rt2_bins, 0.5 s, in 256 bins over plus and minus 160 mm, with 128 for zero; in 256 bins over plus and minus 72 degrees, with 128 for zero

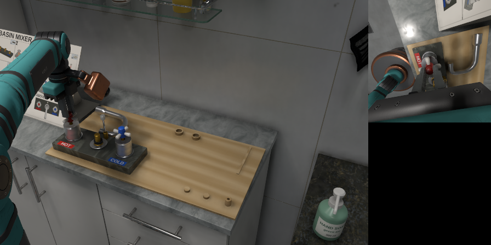R 576 132 141, 1 0 -100, 97 -23 1, 18. Base. Camera -285 -425 779, 80 17 -58, 20 -98 -1

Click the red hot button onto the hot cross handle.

0 129 128 131 128 128 128 255 128 128 128
